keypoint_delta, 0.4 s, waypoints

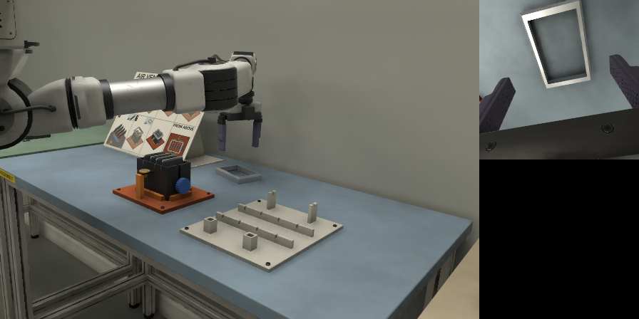R 10 249 1152, 0 100 0, 82 1 57, 104. Base. Camera 346, 1 25 97, 100 -4 0

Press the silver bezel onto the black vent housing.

R499547500501502502501500501
